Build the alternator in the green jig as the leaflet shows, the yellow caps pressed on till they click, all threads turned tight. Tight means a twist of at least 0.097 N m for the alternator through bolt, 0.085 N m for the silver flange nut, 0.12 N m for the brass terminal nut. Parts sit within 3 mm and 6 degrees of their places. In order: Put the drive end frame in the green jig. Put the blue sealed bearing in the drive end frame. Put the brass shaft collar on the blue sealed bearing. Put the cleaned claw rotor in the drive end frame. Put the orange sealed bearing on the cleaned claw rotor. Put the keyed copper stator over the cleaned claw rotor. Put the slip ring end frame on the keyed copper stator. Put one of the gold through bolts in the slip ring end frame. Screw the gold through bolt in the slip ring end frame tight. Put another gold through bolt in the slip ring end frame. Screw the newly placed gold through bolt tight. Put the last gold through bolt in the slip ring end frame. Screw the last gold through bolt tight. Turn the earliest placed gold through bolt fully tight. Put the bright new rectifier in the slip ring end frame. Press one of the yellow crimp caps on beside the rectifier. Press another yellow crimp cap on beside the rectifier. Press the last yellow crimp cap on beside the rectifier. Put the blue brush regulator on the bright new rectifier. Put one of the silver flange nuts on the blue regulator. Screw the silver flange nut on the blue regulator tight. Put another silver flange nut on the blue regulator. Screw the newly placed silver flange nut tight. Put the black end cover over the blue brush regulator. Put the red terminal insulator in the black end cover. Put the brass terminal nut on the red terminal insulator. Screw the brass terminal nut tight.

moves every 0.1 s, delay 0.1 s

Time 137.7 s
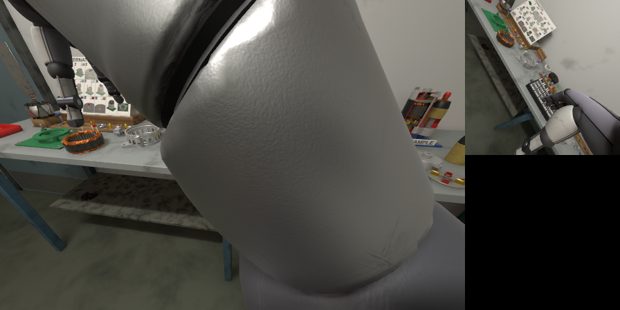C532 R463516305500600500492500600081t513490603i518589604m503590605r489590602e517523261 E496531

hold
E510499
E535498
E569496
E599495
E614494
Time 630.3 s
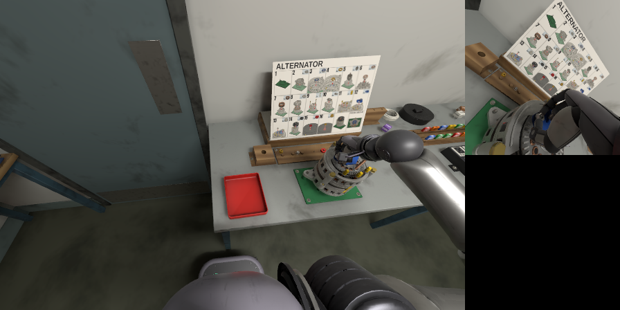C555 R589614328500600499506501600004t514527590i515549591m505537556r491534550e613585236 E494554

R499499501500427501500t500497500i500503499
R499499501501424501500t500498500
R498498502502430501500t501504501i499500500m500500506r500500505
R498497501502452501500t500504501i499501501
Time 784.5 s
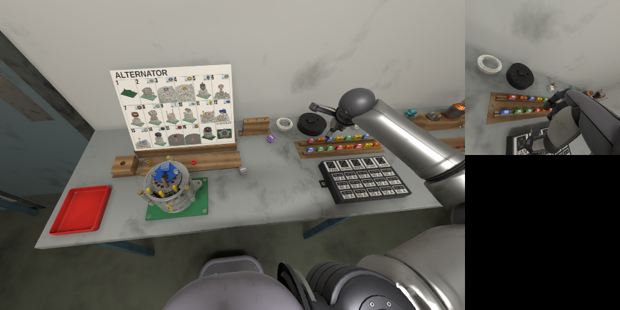C555 R589610351498600497565503576021t514516590i514563591m505536562r491534555e605572266 E494554

B501436502
B500441502
B500445501
B500450501
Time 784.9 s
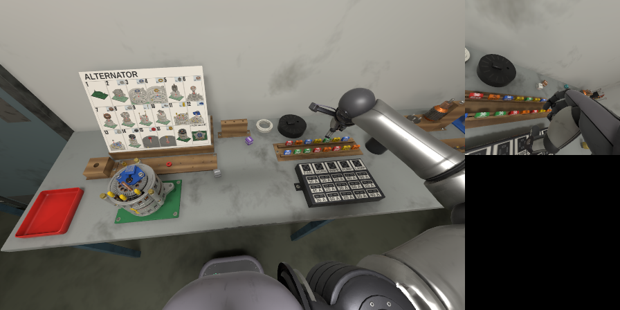C555 R589610351498600497565504576021t514516590i514563591m505536562r491534555e605572266 E494554

B500454501
B500459501
B500465501
B500471501
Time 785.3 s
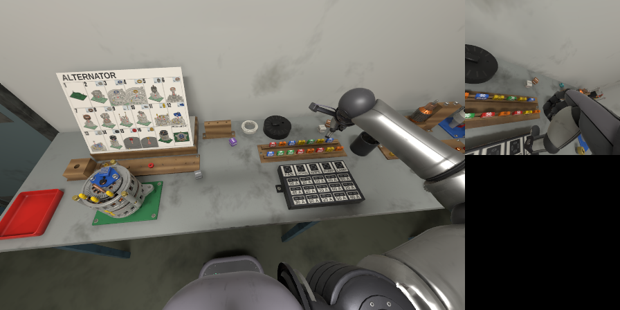C555 R589610351498600497565503576021t514516590i514563591m505536562r491534555e606572266 E494554

B500477500
B500483500
B500489500
hold
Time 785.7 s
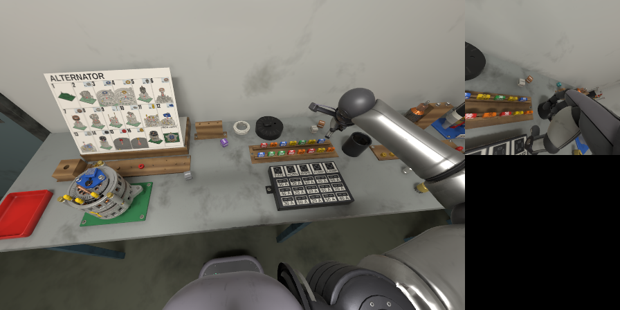C555 R589610351498600497565503576021t514516590i514563591m505536562r491534555e607572266 E494554

hold
hold
hold
hold
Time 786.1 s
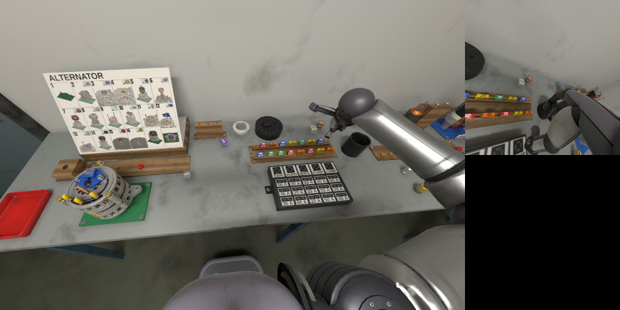C555 R589609351498600497565503576021t514516590i514563591m505536562r491534555e609572267 E494554

hold
hold
hold
R488506511500494500500
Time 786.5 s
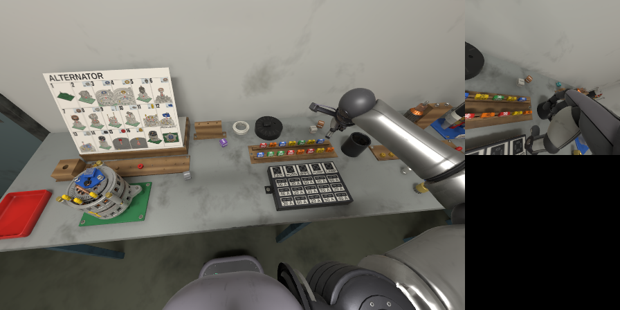C555 R589610351498600497565503576021t514516590i514563591m505536562r491534555e608572266 E494554

R478513524501488500500
R468520536501482500500
R463523543501480499500
R460524545501478499500
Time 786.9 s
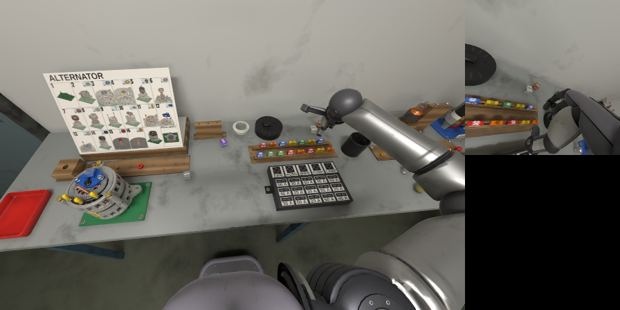C555 R583614359498600497555503584021t514516590i514563591m505536562r491534555e606572271 E494554

R459524545501478499500
R459524545501477500500
R459524545501477500500e471510537
R459524546502477500500
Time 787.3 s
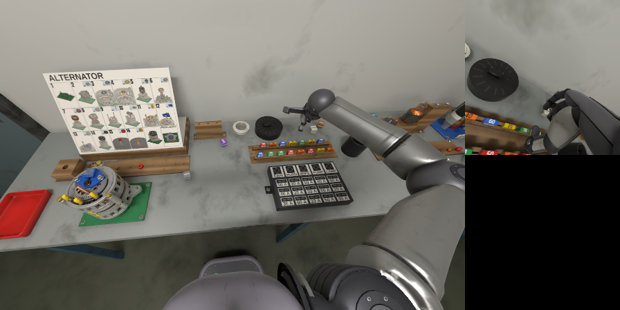C555 R570622373500600497532503595021t514516590i514563591m505536562r491534555e599572283 E494554

R459524546502477500500
R460525545502478500500
R461525544502478500500
R465525538502481500500
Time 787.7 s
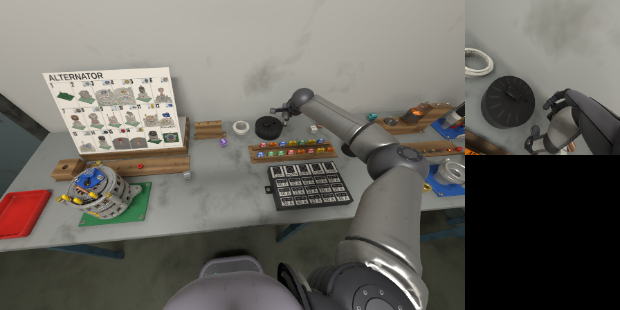C555 R557630388500600498508502600021t514516590i514563591m505536562r491534555e587576295 E494554

R472523531502484500500
R482516519
R491509509501495500500
hold
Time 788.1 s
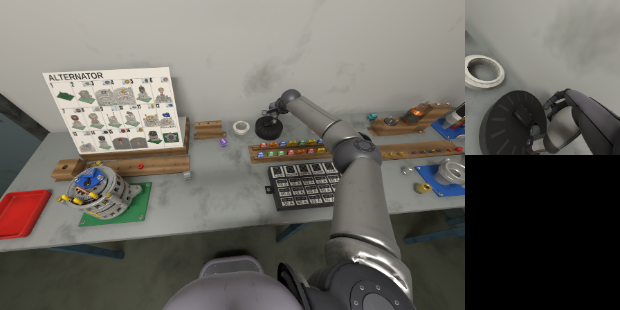C555 R549637398500600500491500600021t514516590i514563591m505536562r491534555e574581303 E494554

hold
hold
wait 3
R499497498
hold
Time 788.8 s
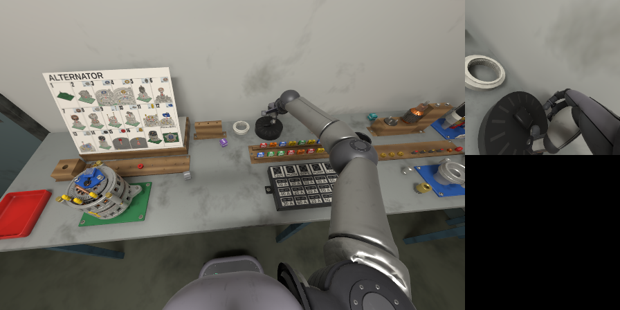C555 R548638398500600500490500600021t514516590i514563591m505536562r491534555e572581304 E494554

hold
hold
R499499499
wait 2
R499510499
R498520498
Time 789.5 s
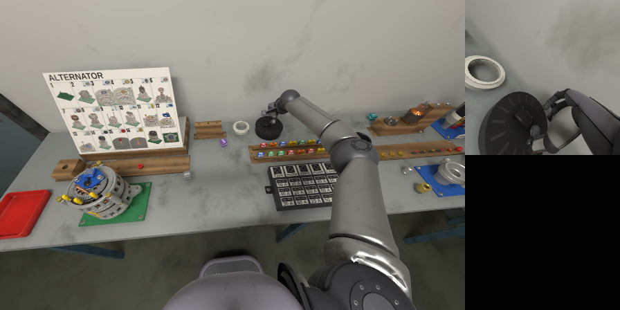C555 R548637398500600500490500600021t514516590i514563591m505536562r491534555e572581304 E494554

R498526498
R498523499e494514501
R499515499e496511500
hold
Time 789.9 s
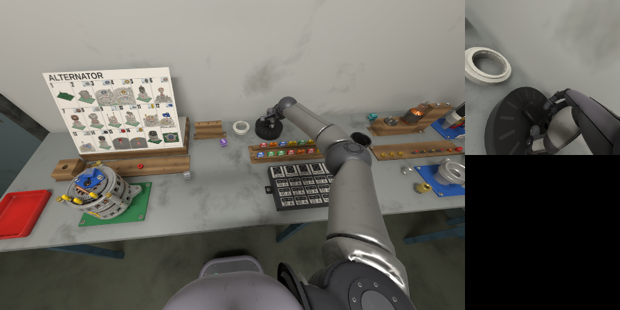C555 R548645398500600500490500600021t514516590i514563591m505536562r491534555e571584304 E494554

hold
Rt500504500i500496500
Rt500505500i500495500
hold
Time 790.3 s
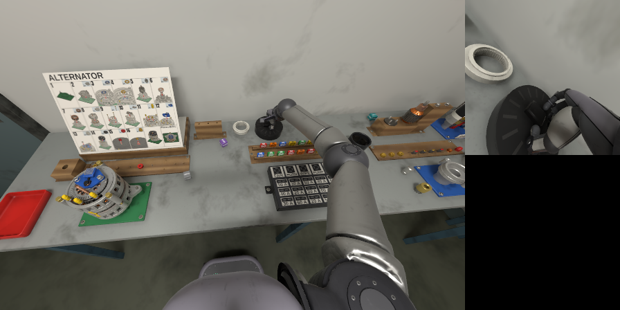C555 R548646398500600500490500600019t514517590i514562591m505536562r491534555e570586304 E494554

Ri500495500
Ri500495500
Rt500502500
Rt501502500i501495500
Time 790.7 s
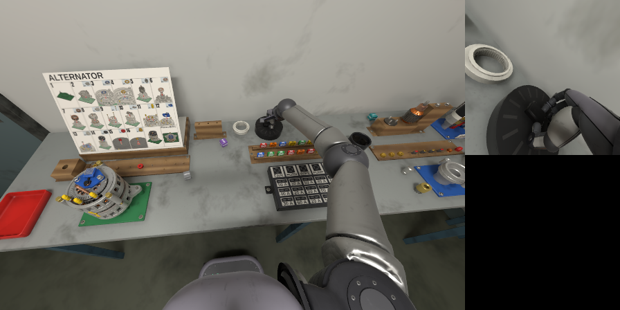C555 R548646398500600500490500600013t514521591i514556592m505536562r491534555e570586304 E494554

Rt500500499i500498499
Rt500505498i501494497m500500498r500500498
Rt501509496i502491495m500500497
Rt501511496i502491495r500500497
Rt501512496i502489495m500500497
Rt501511496m500500497r500500498
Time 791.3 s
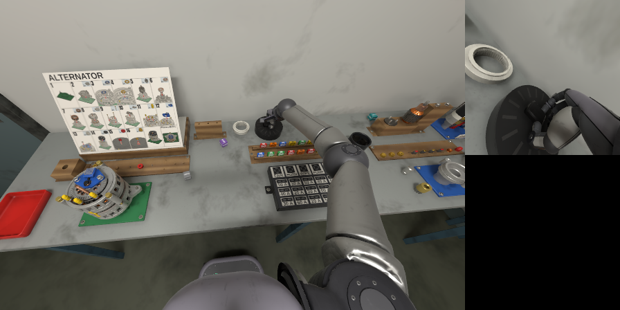C555 R548646398500600500490500600011t514522590i515554591m505536560r491534553e570586304 E494554

Rr500500498
Rm500500497r500500498
hold
Rm500500497r500500498
R500493499
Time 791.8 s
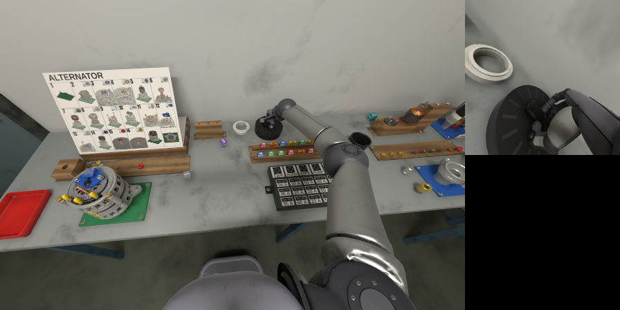C555 R548646398500600500490500600010t514522591i515555592m505537556r491534550e570586304 E494554

R500483499
R500467497500501500500i502488494m500501499r500501498
R499451494500503500500
R499438490500505500500e519472493
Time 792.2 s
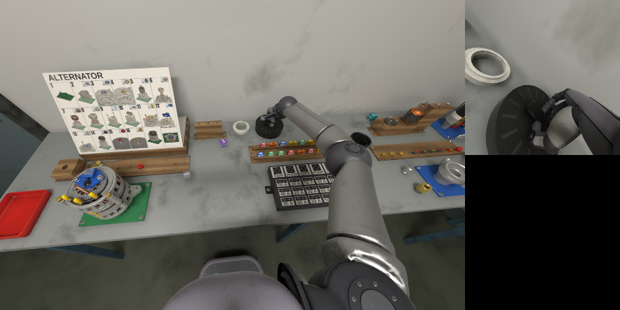C555 R548643398500600500490500600011t515522591i515555592m505537554r491534549e572584304 E494554

R499431485500508500500e521470490
R499428481500510500500r500501499e520468489
R500428477500513500500e519469488
R500430473500515500500
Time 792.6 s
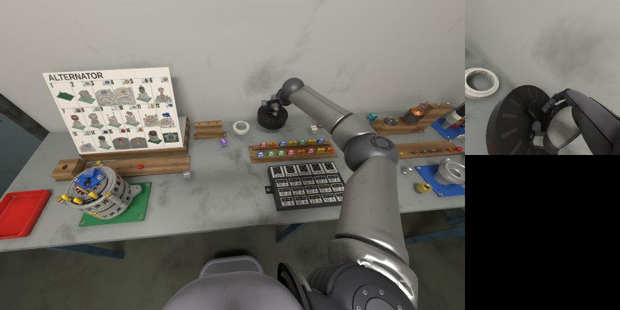C555 R548622394500600500498500600011t515522591i515555592m505537553r491535547e578574301 E494554

R500432468500518499500
R500441459500523499500
R500453448500529500500
R501468438500535500500e519484481
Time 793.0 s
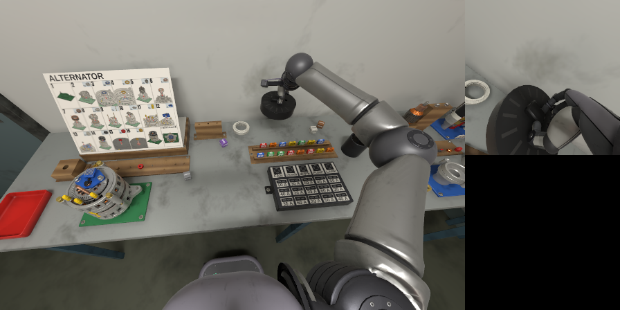C555 R548601385500600500517500599011t515522591i515555592m505537553r491536547e584564297 E494554

R501482432500539500500e517491483
R501492431500540500500e513496487
R501497434500538500500e509492489
R501499447499531500500e506490491
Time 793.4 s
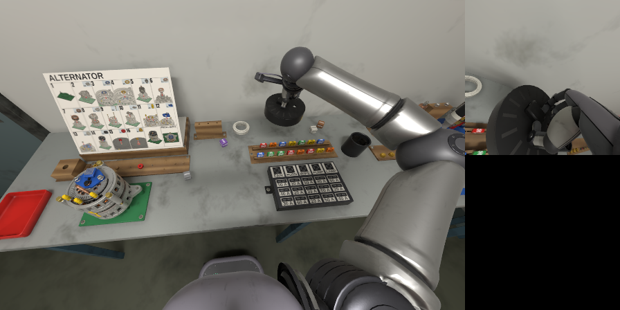C555 R549593365500600501554499584011t515522591i515555592m505537553r491536547e590560291 E494554

R500500467e502491495
hold
hold
hold
